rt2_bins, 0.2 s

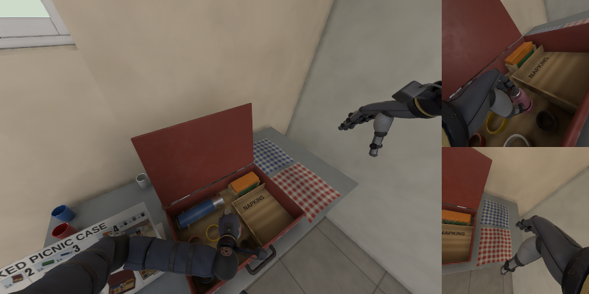R 449 -414 469, 0 0 -100, 100 0 0, 96, tips 15 -12 123, 21 106 124, 4 106 125, -13 107 122, -28 104 102. L 369 -79 73, 24 -21 -95, -97 3 -25, 20, tips 15 -21 124, 15 -68 125, 7 -45 62, -11 -43 56, -22 -42 51. Base. Head -3 42. Camera 134 -4 733, 75 -4 -67, -5 -100 0

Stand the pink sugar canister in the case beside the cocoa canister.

0 128 128 128 128 128 128 0 128 128 128 128 128 128 128 128 128 128 128 128 128 128 128 128 128 125 128 128 128 243 128 128 128 128 128 128 128 128 128 128 128 128 128 128 128 128 128 128 128 128
